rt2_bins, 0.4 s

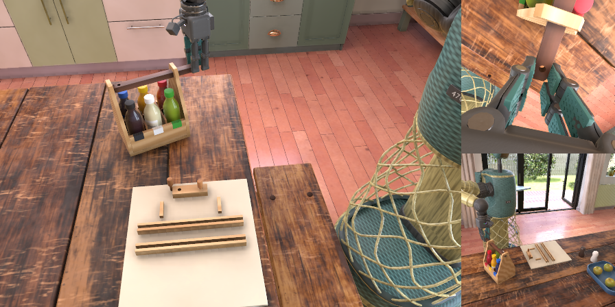R 683 -443 203, 0 0 -100, 8 -100 0, 19. Camera 941 411 741, -27 -65 -71, -92 39 0

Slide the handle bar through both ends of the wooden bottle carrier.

0 135 128 127 128 128 128 255
